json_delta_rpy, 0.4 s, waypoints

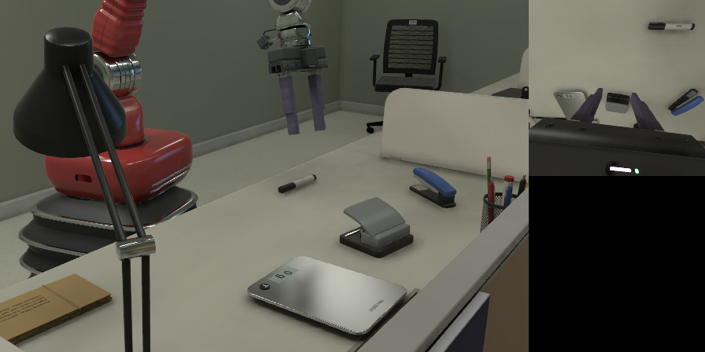R 600 -127 206, 21 -17 -96, 46 89 -5, 67. Camera 977 -1303 502, -35 88 -31, 93 37 -1

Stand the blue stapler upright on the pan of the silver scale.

{"arm": {"position": {"x": 93.8, "y": 112.9, "z": -39.9}, "rotation": {"roll": -1.8, "pitch": -7.2, "yaw": -11.2}}}
